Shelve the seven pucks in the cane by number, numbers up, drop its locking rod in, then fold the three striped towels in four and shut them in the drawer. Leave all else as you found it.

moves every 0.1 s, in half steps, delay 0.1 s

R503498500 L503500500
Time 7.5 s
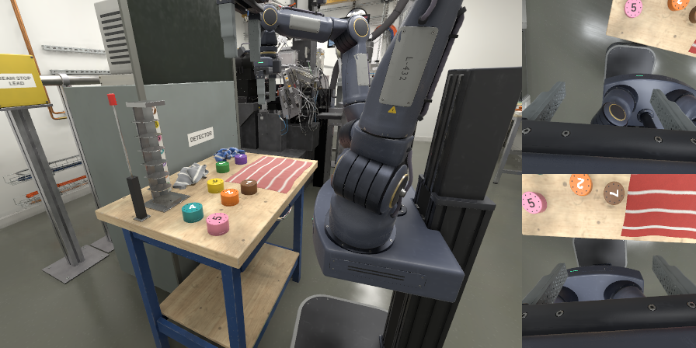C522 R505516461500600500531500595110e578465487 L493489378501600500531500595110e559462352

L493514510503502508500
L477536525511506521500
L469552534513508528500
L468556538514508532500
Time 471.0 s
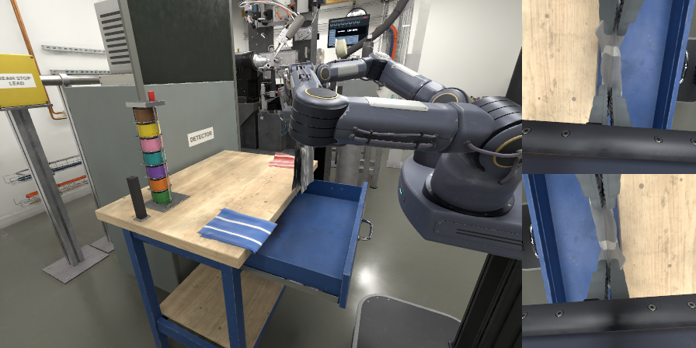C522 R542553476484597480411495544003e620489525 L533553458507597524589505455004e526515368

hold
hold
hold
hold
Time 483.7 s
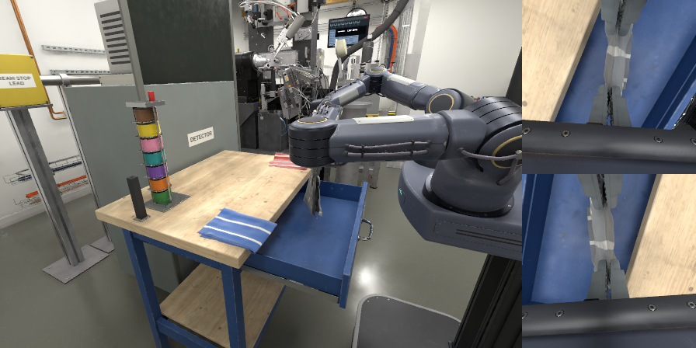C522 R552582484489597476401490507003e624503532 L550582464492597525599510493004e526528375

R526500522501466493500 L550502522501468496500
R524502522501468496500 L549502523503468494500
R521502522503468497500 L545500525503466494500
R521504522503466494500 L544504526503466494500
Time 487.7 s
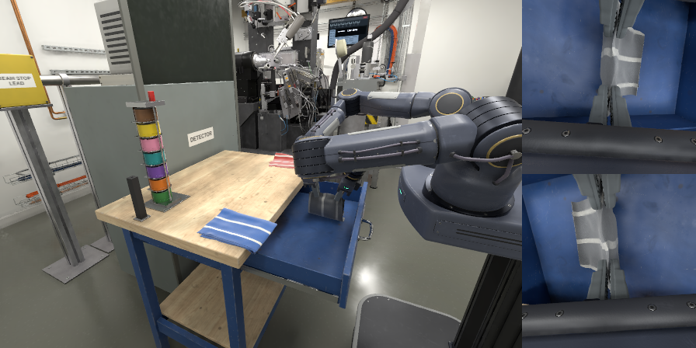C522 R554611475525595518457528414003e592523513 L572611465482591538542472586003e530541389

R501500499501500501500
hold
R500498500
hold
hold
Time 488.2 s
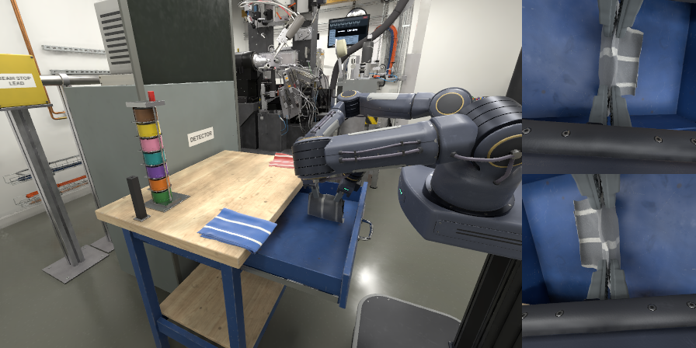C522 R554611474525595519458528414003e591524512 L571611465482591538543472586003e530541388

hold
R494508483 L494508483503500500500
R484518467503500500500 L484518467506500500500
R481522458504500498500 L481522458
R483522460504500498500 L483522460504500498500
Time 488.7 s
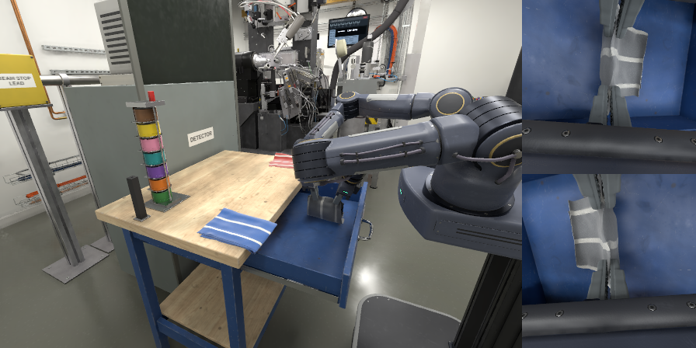C522 R551614470525595520458529414003e587527507 L569614461482590540542470586003e528543380

R484522461504500498500 L484522461
R483522460 L483524460501500499500
R483522463503500500500 L481522461504500498500
R484522464503500500500 L483522463
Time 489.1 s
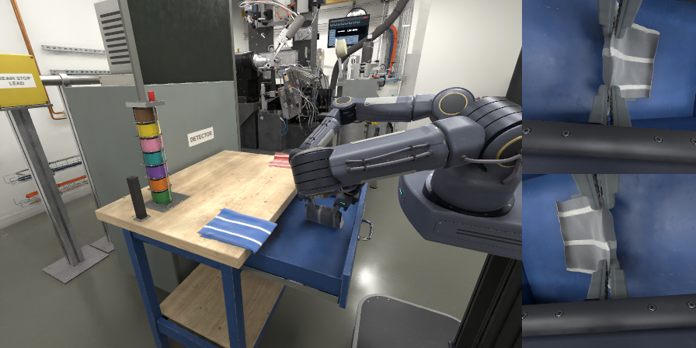C522 R547619461527594522458532415003e581531497 L565619453483589542542468585003e528545368

R486520465503500500500e480526457 L486520465
R486516471e484524464 L487516469501500499500
R487514472e487520469 L489516471
R489514474 L489514474
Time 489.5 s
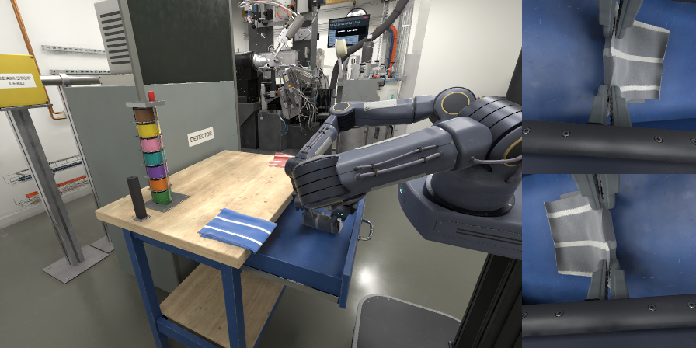C522 R544624454527593524458534416003e577536489 L561623445484588544542466584003e528545359

R488512475 L489512474
R491510478 L491510478
R495506485 L495506485
L500502494
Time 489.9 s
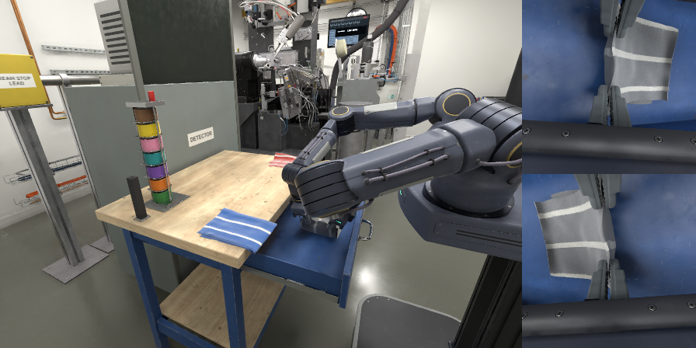C522 R541626449527593524458534416003e576537485 L559626440484588544542466584003e529545354

hold
hold
R501498501501500499500
hold
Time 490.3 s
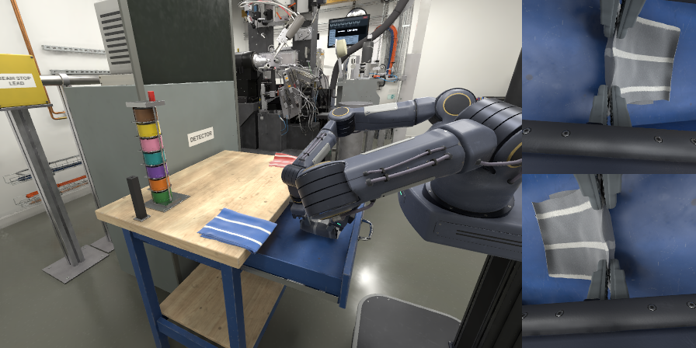C522 R541626449527593524458534416003e576538484 L559626440484588544542466584003e529545353

L501498501
L503498503
hold
hold
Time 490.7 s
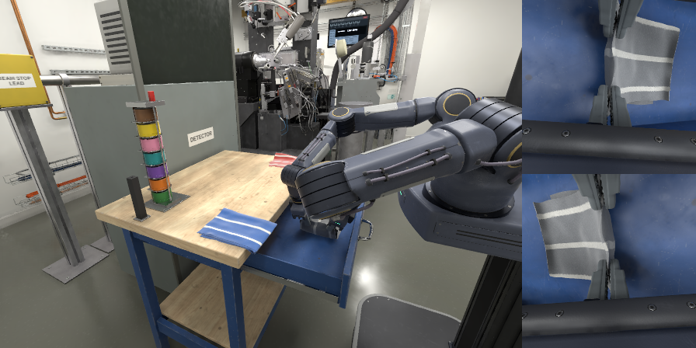C522 R541626449528593524458534416003e575538484 L559626440484588544542466584003e529545354

hold
R498500493500500500521 L498498493500500500520
R494500486 L494498486
R494498480 L494498480
R492498479 L494498480
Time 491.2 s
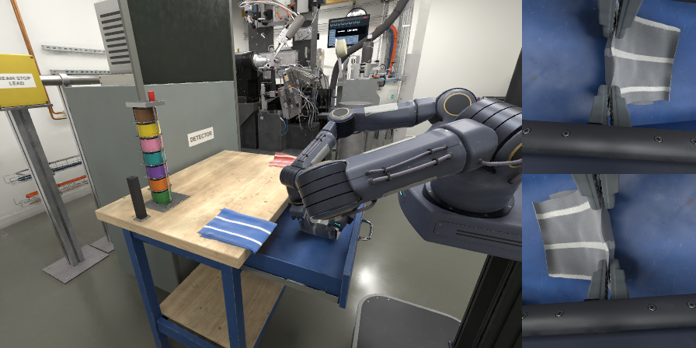C522 R540627447528593524458534416005e575538482 L558626438484588544542466584003e529545352

R492498479 L492500479
R492498479 L491500478
R492498479 L491498478
R492498479 L492498479
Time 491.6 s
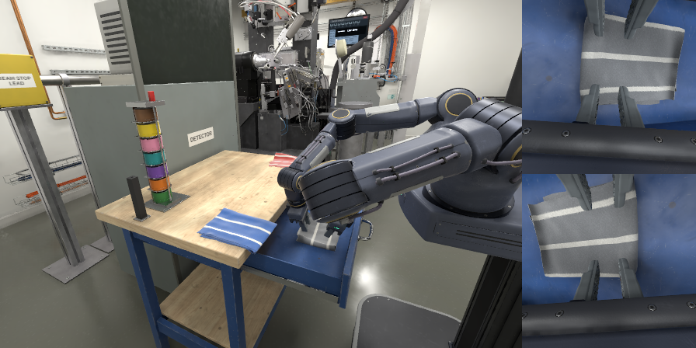C522 R537626441528593524458535416024e573539476 L555626433484588544542466584023e530542345

R492498479 L491498481
R492498479 L492498479
R492498479 L492498479
R491496481 L491496481
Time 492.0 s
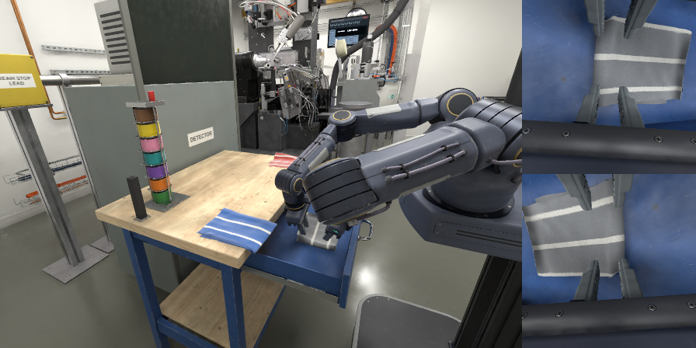C522 R535626437528593524458535416024e572539470 L553626428484588544542466584023e531539340

R491480481e499500483 L491480481
R492462479 L492462479
R492454479 L494454480
R494454480 L492456482
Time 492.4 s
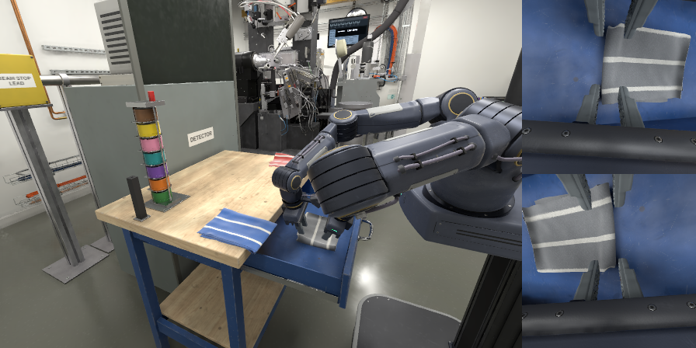C522 R533621433528593524458534416024e572538467 L551621424484588544542466584023e531534336

R492454482 L492454482
R492456482 L492456482
R497472489 L497474489
hold
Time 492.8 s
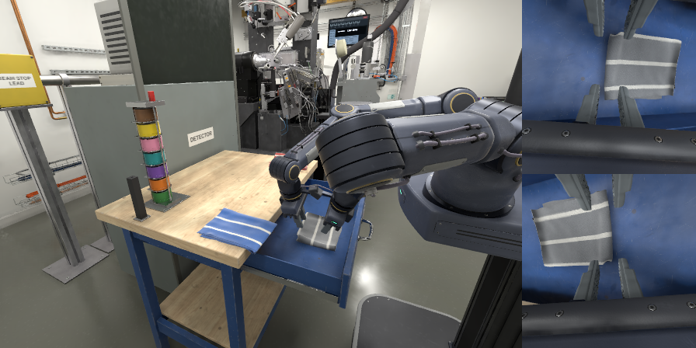C522 R531611428528593524458534416024e571532463 L549611420484588544542466584023e533520332

L501498501
hold
hold
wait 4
R504482504494500503500 L503482503494502503504e494474519
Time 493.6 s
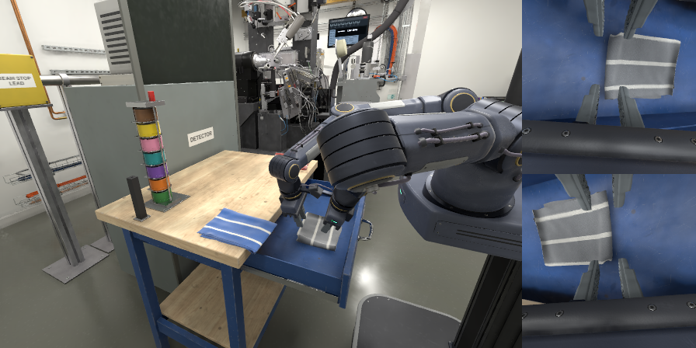C522 R531611428528593524458534416024e571532463 L549611420484588544542466584023e533520332

R506466508489502506505 L504464504490504505500e492448539
R506458511486506506500 L503458506487506505500e493432543
R506460508486510506503 L502460504486508506500
R506460508487512505500e509486546 L500460503486512506500
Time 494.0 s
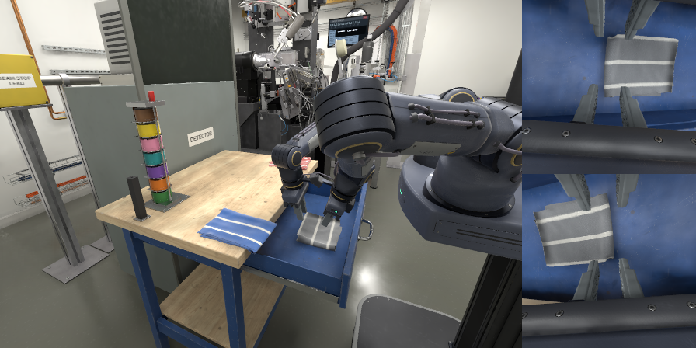C522 R532605430525595516455526415029e571528471 L549605420482591538546473585027e531511338

R503460511487516505500e513490550 L501460501486514506500
R505462513486518506500 L500462503489516506500
R505462513486518506500 L500464503489520506500
R508464512489520506500 L499464501488522508505
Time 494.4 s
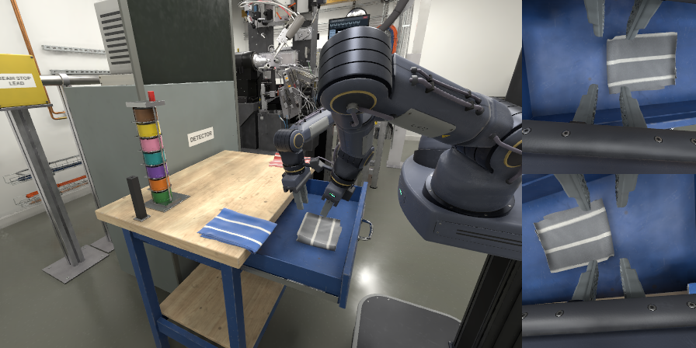C522 R532596432521598502442514420027e575524485 L548595421482593531558485580027e534493346

R506464514488524508503 L496464502488524508503
R506464514488526508500 L496466502488524508500
R508464515489526509504 L494466503489526509504
R508466515489528509500 L493466502489528509500
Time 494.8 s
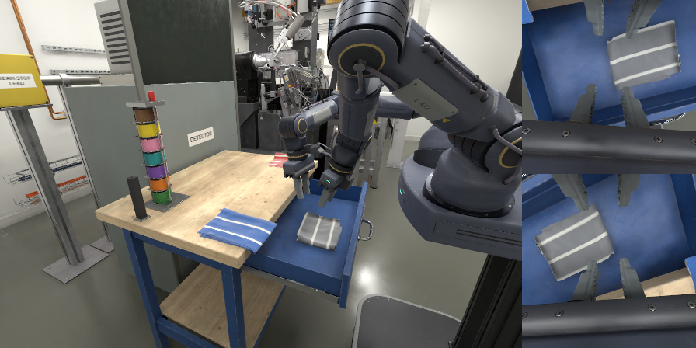C522 R533588435514598490428504431031e580519496 L547588421481595526572496569030e539481350

R508468515489530509500e527492547 L492466500489528512500
R508468512491530510500e530496547 L490468502489530512500
R508470512491530510503e529486540 L490470502491530510503
R508470512492530512500e531484540 L489470503492530512500
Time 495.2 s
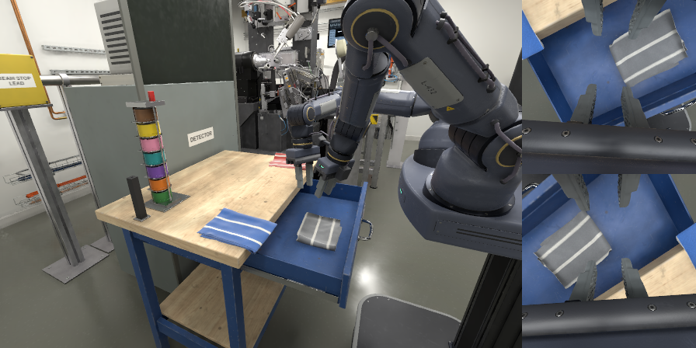C522 R534581438503598481414493450034e587517506 L544581421479595523586507551033e544474351

R509470514492530512500 L489470503493532513500
R508472512493532510500 L487472505493532513500
R506474514495532512500 L486474503493532513500
R508474512495532514500 L485472505493532513500
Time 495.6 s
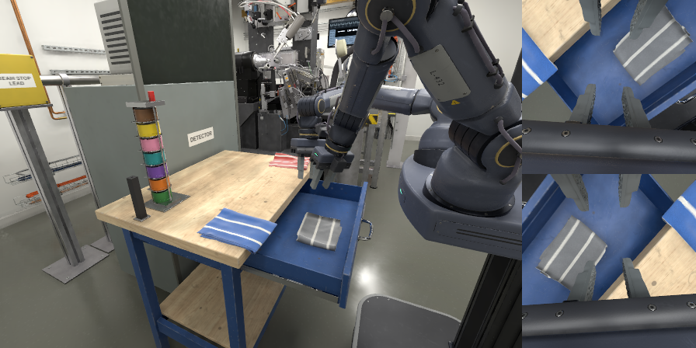C522 R536576441491597477406484469034e592514512 L542576422476594523594516531033e547470350

R508474512495532514503 L486474506496532513504
R506474511496530513500e525478517 L485476508498530514500
R505474510496530513504e523480516 L483476509498530514505
R506476508498530514500e520478510 L485476511498530514500
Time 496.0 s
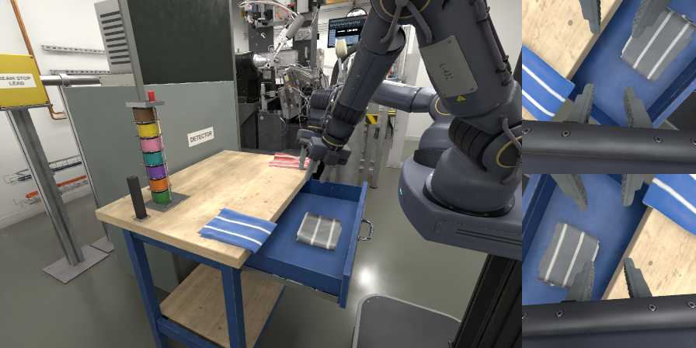C522 R537571443476594478404474493038e599508517 L538570424472592527596527507038e551467348

R505478510499528513500 L485476511498528514500
R503480508501526514500 L485478508499526516500
R502480510501526514500 L483480509501526514500
R503480508501526514505 L485480511501526514505
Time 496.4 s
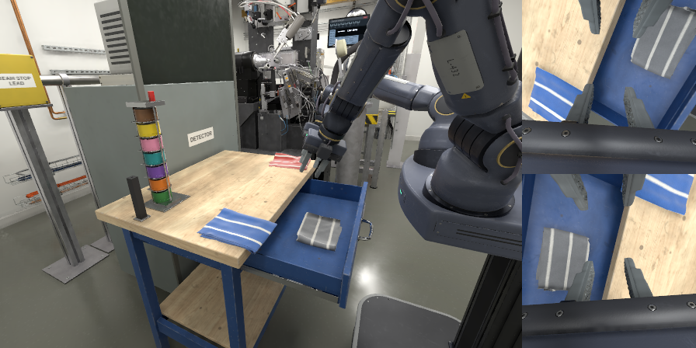C522 R537566446461591484408463513038e603502519 L534566426469589532592537486038e554465346

R500482508502524513503 L486480512502522515503
R500484508503520514500 L486482512503520514500
R500484508503518514500e501488496 L486484512503518514500
R498484509503516514500 L485486513503516514500
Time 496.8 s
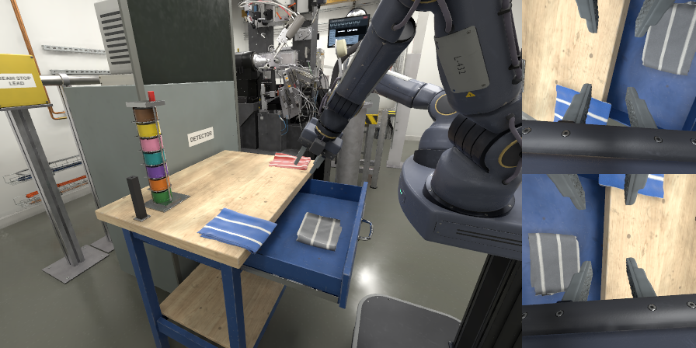C522 R537562448450586493416454528043e605496518 L531562429466586539584546472041e555464344

R495486509503514514500 L486488515505514513500e493508493
R495490509505512513500 L488488513505512513500
R495490509505510513504 L488488510503510514503
R492492512505506513500 L488492510505506513500
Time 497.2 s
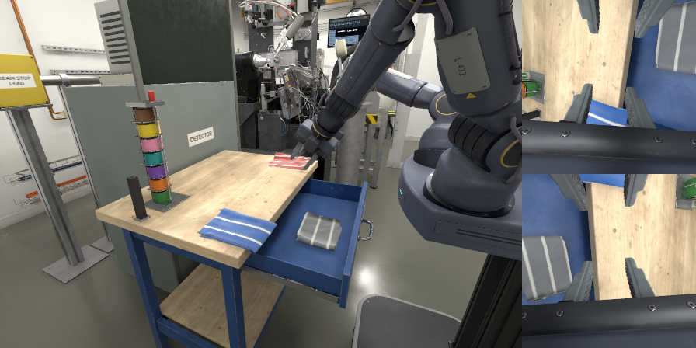C522 R535560449441581501424445535041e604494517 L527559432462581545576555465041e555465343

R492494512505504513500 L489494512505502513500
R496496507503502508500 L495496509503502508500
hold
L503498500501500501500
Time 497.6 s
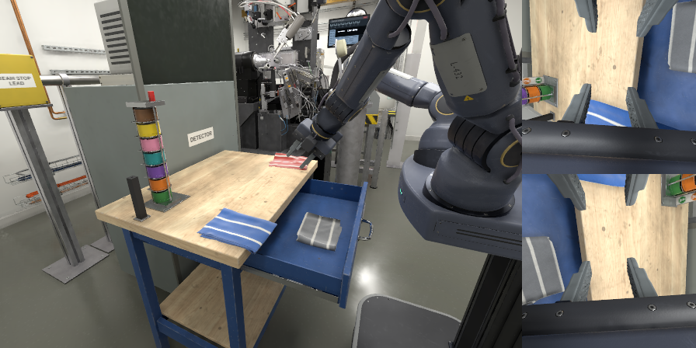C522 R534559451436577505429439535045e604493517 L525559434457577548571561465044e553466343

hold
hold
hold
B499503500
B496512500
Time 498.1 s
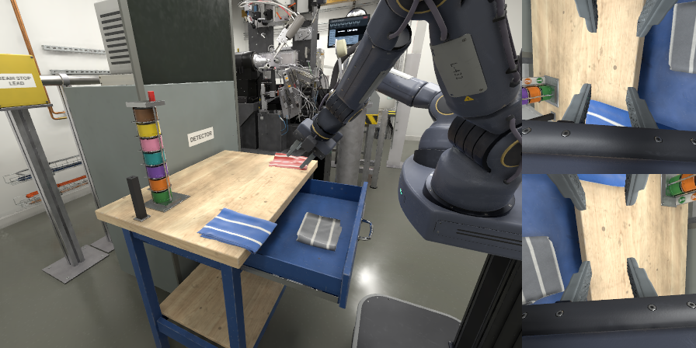C522 R534559451436577505429439535045e604493517 L525559434457576548570562465044e553467343

B493526500
B489539500
B486547500
B484553499
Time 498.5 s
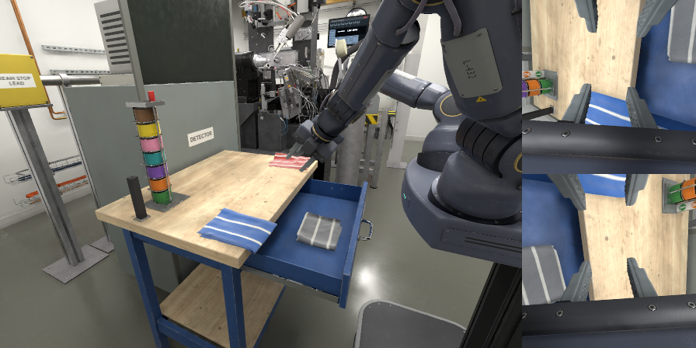C522 R532559441436577504429439535045e602493506 L523558424457576548570562465044e551466332

B484558499
B484557500
B485553500
B487546500
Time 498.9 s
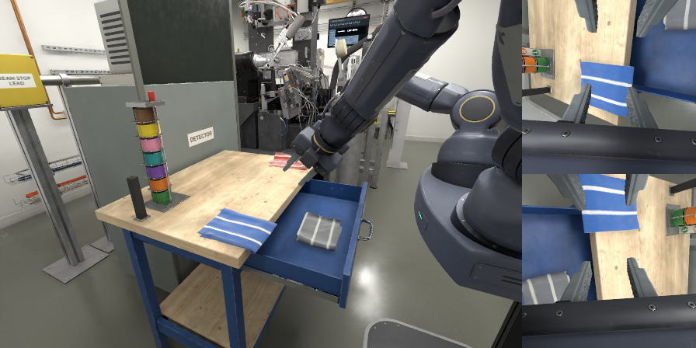C522 R528559416436577505429439535045e598493481 L519559398457576549570562465044e546466308

B490536500
B493524500
B497510500
hold
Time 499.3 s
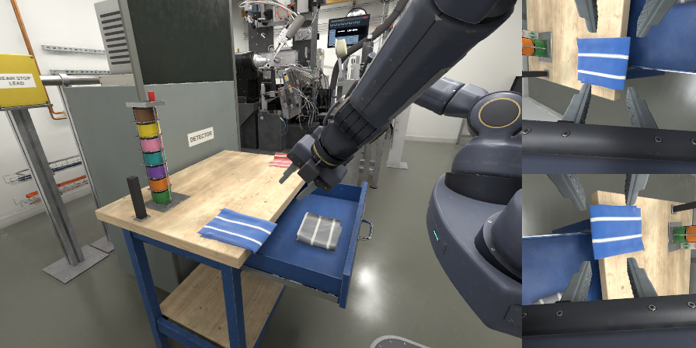C522 R524559399436577505429439535045e595493464 L515559381457576549570562465044e543467291

hold
hold
hold
hold
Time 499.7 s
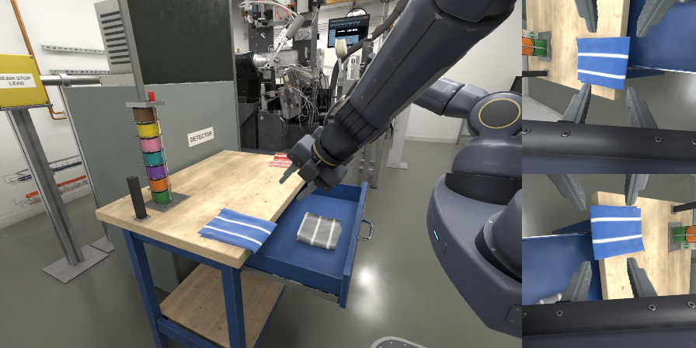C522 R524559400436577505429439535045e595493464 L516559382457576548570562465044e543467291

hold
hold
R503502500 L503502500
R503510500e500512500 L503510500e499514501
R503524500e500528500 L501524499e500526500
